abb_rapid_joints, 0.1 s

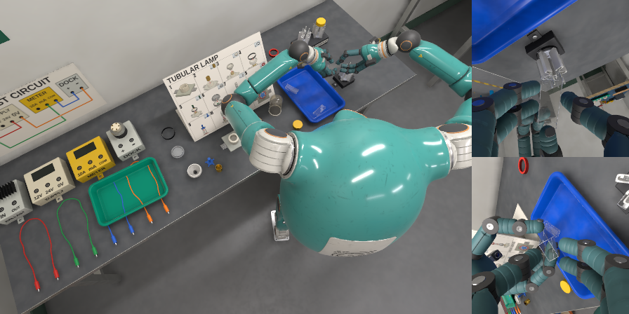R joints 56 58 -40 108 -89 58 -24, 487 -83 175, 21 69 -69, -17 -67 -73, 18, tips 0 -18 145, 12 17 147, -12 17 147. L joints 57 33 -38 103 -115 65 56, 501 -47 155, 27 -70 -67, 94 5 33, 21, tips 0 19 145, 12 -18 146, -12 -19 146. Torso joints 479. Base. Camera -281 307 1074, 39 4 -92, -1 -100 -5
T_ROB_R: MoveAbsJ [55.9,57.7,-39.7,108.0,-88.7,58.3,-24.4], vmax, fine, tool0;
T_ROB_R: g_MoveTo 17.7;
T_ROB_R: Set_thumb [0.0,-17.9,145.4];
T_ROB_R: Set_index [11.5,16.9,146.5];
T_ROB_R: Set_middle [-11.5,17.0,146.5];
T_ROB_L: MoveAbsJ [57.0,32.6,-38.4,102.7,-114.8,64.5,56.2], vmax, fine, tool0;
T_ROB_L: g_MoveTo 21.1;
T_ROB_L: Set_thumb [0.0,19.3,145.4];
T_ROB_L: Set_index [11.5,-18.4,146.5];
T_ROB_L: Set_middle [-11.5,-19.4,146.4];
Set_torso [478.6];
Set_base [0.0,0.0,0.0];

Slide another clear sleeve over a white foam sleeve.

T_ROB_R: MoveAbsJ [54.7,58.4,-39.9,110.8,-92.7,55.8,-21.0], vmax, fine, tool0;
T_ROB_R: g_MoveTo 12.3;
T_ROB_R: Set_thumb [0.0,-14.9,144.9];
T_ROB_R: Set_index [11.5,13.9,146.0];
T_ROB_R: Set_middle [-11.5,14.0,146.0];
T_ROB_L: g_MoveTo 19.1;
T_ROB_L: Set_thumb [0.0,18.1,145.5];
T_ROB_L: Set_index [11.5,-16.8,146.8];
T_ROB_L: Set_middle [-11.5,-17.9,146.9];
